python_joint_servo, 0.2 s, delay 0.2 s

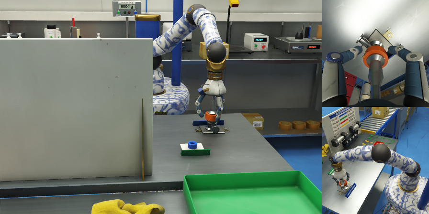R joints -58 43 -50 90 36 64 167, 520 212 919, 0 0 -100, -98 -21 0, 69, tips 0 -43 147, 36 21 146, -37 21 146. Torso joints 497. Base. Camera 1826 -144 1400, -94 11 -32, 11 99 1
arm.servo_j([-1.009, 0.757, -0.876, 1.569, 0.631, 1.115, 2.910])
arm.gripper.move(0.069)
arm.move_thumb(0.000, -0.043, 0.147)
arm.move_index(0.036, 0.021, 0.146)
arm.move_middle(-0.037, 0.021, 0.146)
torso.move(0.497)
base.move(0.000, 0.000, 0.000)

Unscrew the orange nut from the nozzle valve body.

arm.servo_j([-1.013, 0.753, -0.876, 1.568, 0.627, 1.119, 2.908])
arm.gripper.move(0.050)
arm.move_thumb(0.000, -0.032, 0.147)
arm.move_index(0.027, 0.016, 0.146)
arm.move_middle(-0.027, 0.015, 0.146)
